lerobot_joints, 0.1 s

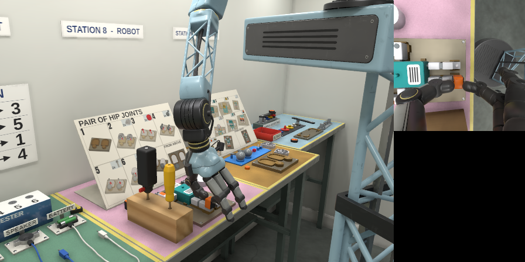R joints -7 79 28 125 68 -44 112, 383 183 53, 2 -23 -97, -93 -36 6, 15, tips 0 -22 157, 30 95 176, 0 17 160, -30 94 176. Torso joints 820. Camera -384 599 510, 87 -42 -27, -43 -90 1
{"j1.pos": -6.7, "j2.pos": 79.1, "j3.pos": 27.7, "j4.pos": 124.5, "j5.pos": 67.9, "j6.pos": -44.4, "j7.pos": 111.5, "grip.pos": 10, "thumb_x.pos": 0.0, "thumb_y.pos": -22.0, "thumb_z.pos": 157.4, "index_x.pos": 30.3, "index_y.pos": 94.9, "index_z.pos": 176.2, "middle_x.pos": 0.0, "middle_y.pos": 16.5, "middle_z.pos": 159.8, "ring_x.pos": -30.3, "ring_y.pos": 94.0, "ring_z.pos": 176.3, "t1.pos": 819.9}

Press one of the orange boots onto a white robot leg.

{"j1.pos": -6.6, "j2.pos": 78.8, "j3.pos": 27.8, "j4.pos": 124.7, "j5.pos": 68.1, "j6.pos": -44.3, "j7.pos": 111.3, "grip.pos": 0, "thumb_x.pos": 0.0, "thumb_y.pos": -13.0, "thumb_z.pos": 152.8, "index_x.pos": 30.3, "index_y.pos": 94.7, "index_z.pos": 176.3, "middle_x.pos": 0.0, "middle_y.pos": -0.4, "middle_z.pos": 149.9, "ring_x.pos": -30.3, "ring_y.pos": 94.0, "ring_z.pos": 176.4, "t1.pos": 819.9}
